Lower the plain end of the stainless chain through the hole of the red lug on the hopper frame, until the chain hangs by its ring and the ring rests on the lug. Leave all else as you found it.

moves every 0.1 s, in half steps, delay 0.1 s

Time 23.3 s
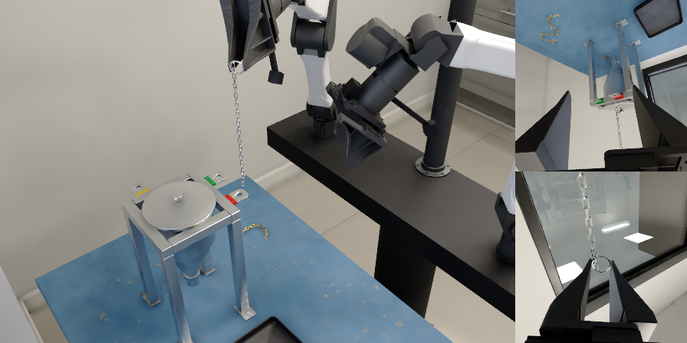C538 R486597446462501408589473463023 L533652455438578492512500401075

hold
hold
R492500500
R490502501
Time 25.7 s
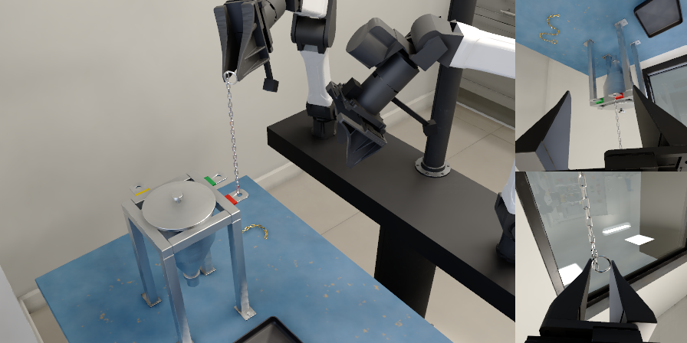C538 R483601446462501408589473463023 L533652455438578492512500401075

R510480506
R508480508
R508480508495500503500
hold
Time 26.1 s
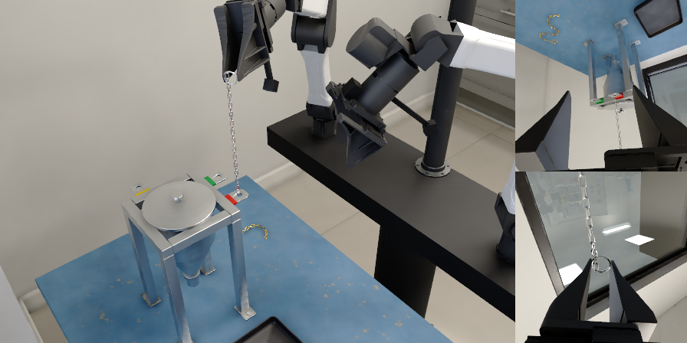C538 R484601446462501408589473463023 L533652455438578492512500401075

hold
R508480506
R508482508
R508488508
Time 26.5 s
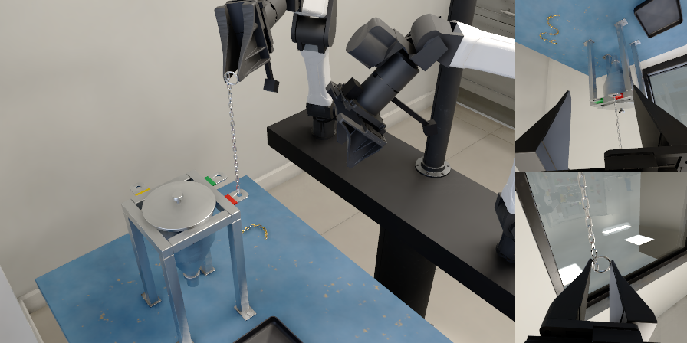C538 R484602446462501407589473463023 L533652455438578492512500401075

R506496507
R505502505497500503500
R503504505
R503508505
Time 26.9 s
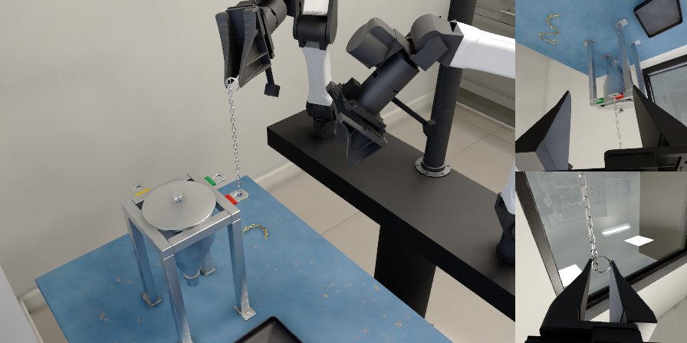C538 R484605446462502407589473463023 L533652455438578492512500401075

R506510507
R504508507
R504502507
R506494507
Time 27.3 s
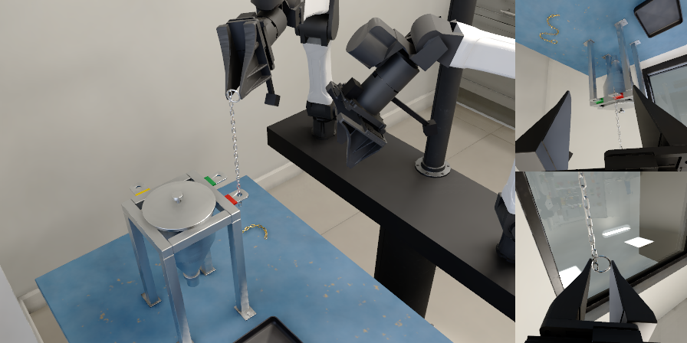C538 R484611446462502407589473463023 L533652455438578492512500401075

R506488507
hold
hold
hold
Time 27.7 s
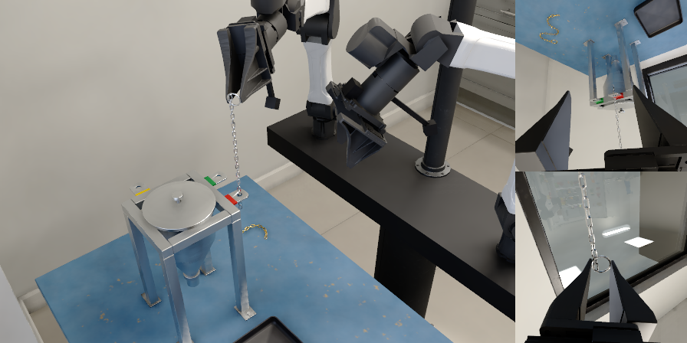C538 R484611446462502407589473463023 L533652455438578492512500401075

R504498507501502502500
R504514507508502498500
R503534503515500496500
R500548500519500493500
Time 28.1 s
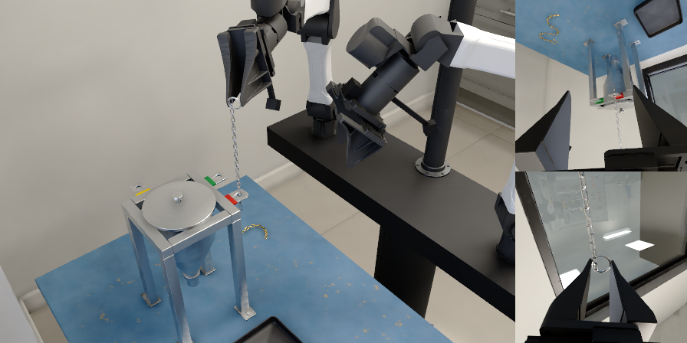C538 R485616446462508408588473461023 L533652455438578492512500401075

R499560496523500492500
R500572494527500491500
R499582496530502490500
R499588498532502489500
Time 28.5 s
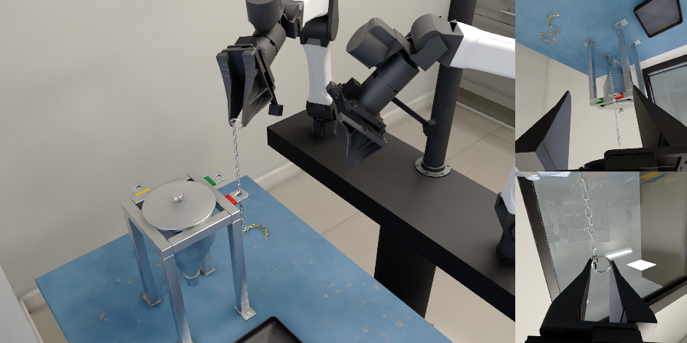C538 R485628446463525410587474457023 L533652455438578492512500401075

R502590499532500489500
R502590499532500489500
R502590501532500489500
R502588501530500490500
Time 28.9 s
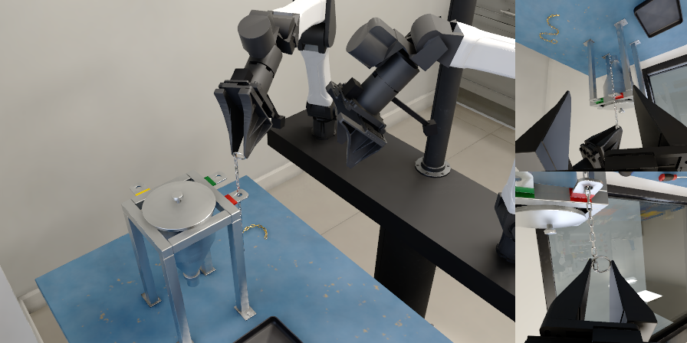C538 R485647447466548419584477451023 L533652455438578492512500401075

R502582501530500490500
R502574499530500490500
R500558500529500492500
R500544500525500493500
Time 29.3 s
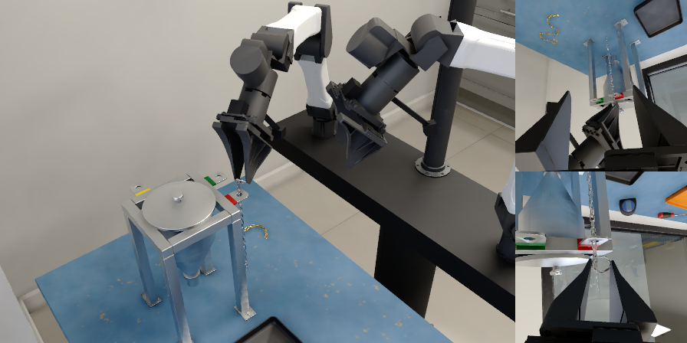C538 R485659447470563428583480448023 L533652455438578492512500401075

R502530499517500495500
R502520499514500498500
hold
hold
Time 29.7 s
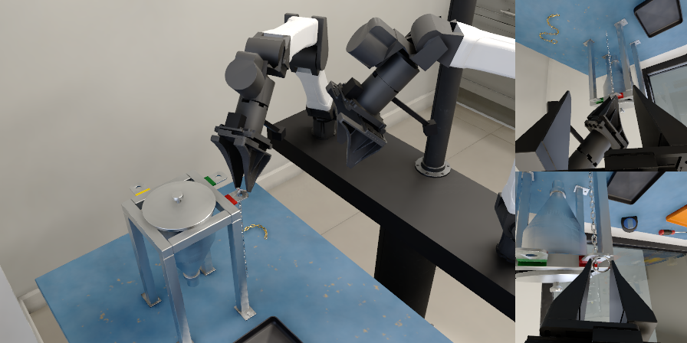C538 R485661447472569433582482446023 L533652455438578492512500401075

hold
hold
hold
hold
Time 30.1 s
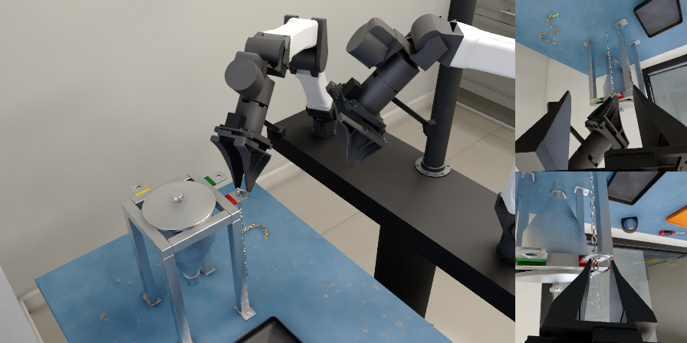C538 R485661447472569433582482446023 L533652455438578492512500401075

R500512500504500501519
hold
hold
hold
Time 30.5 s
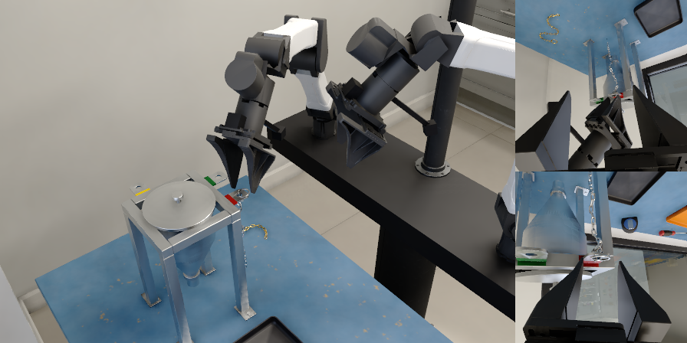C538 R485661447472569433582482446042 L533652455438578492512500401075

R500510500
R501500504502500501500
R502488508501500502500
R507470517499500502500
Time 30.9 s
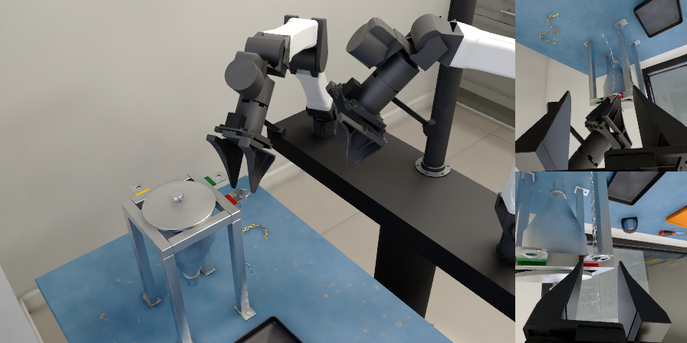C538 R485661447472569434582481446042 L533652455438578492512500401075

R514448527495500503500
R519428540491500506500
R520420553489500507500
R526432559491500505500
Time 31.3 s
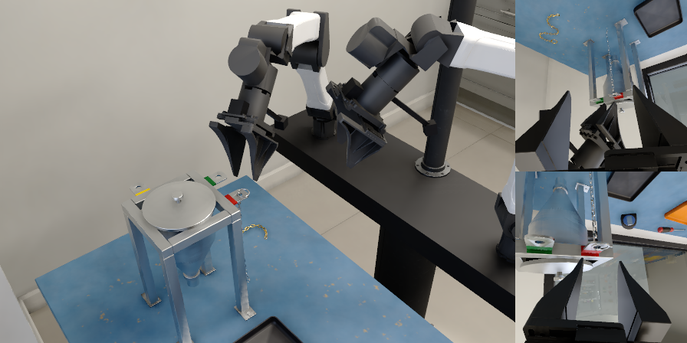C538 R487652453471566431582481447042 L533652455438578492512500401075

R526450559493500504500
R521470548495500503500
R515482533495500503500
R509490516
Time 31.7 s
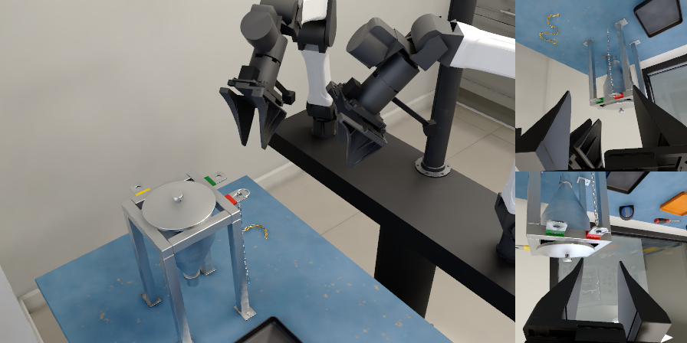C538 R491646462470563429583480447042 L533652455438578492512500401075

R504490507
hold
hold
hold
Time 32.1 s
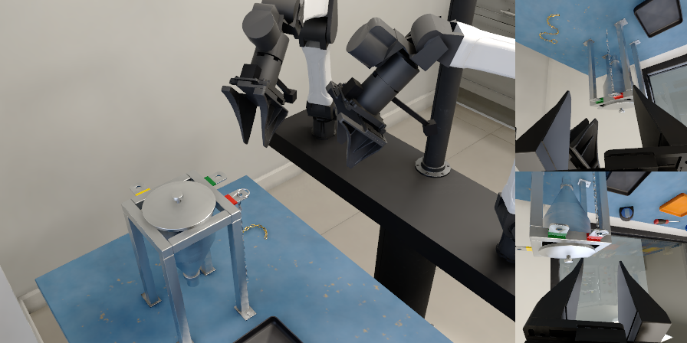C538 R491647463470564429583480447042 L533652455438578492512500401075

hold
hold
hold
hold
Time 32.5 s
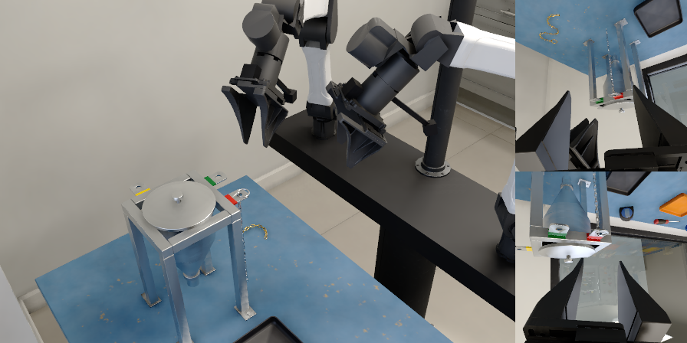C538 R491647463470564429583480447042 L533652455438578492512500401075

hold
hold
hold
hold
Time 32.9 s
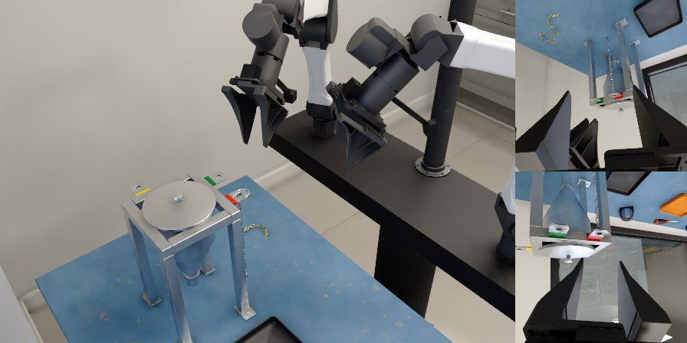C538 R491647463470564429583480447042 L533652455438578492512500401075

hold
hold
hold
hold
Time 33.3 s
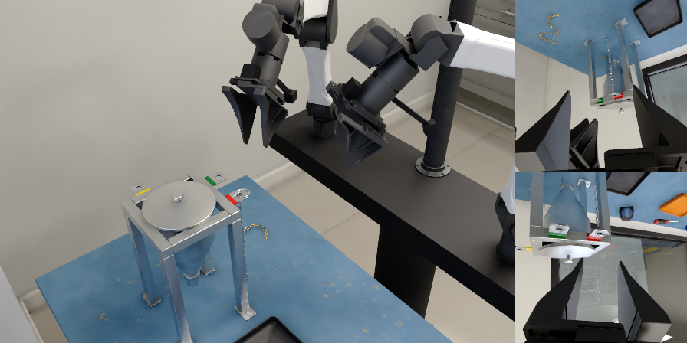C538 R491647463470564429583480447042 L533652455438578492512500401075

hold
hold
hold
hold
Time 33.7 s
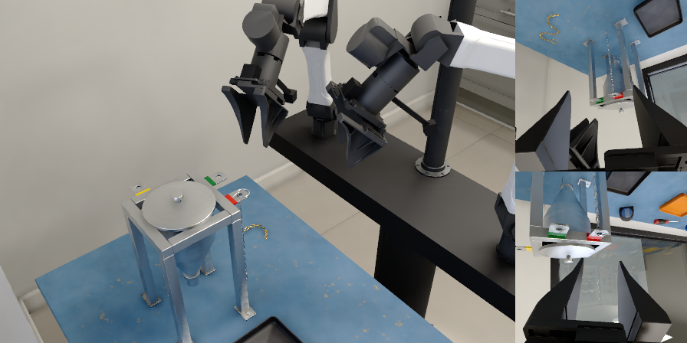C538 R491647463470564429583480447042 L533652455438578492512500401075

hold
hold
hold
hold
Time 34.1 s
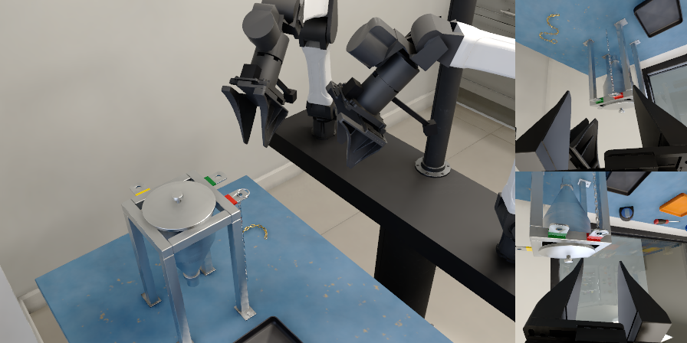C538 R491647463470564429583480447042 L533652455438578492512500401075

done
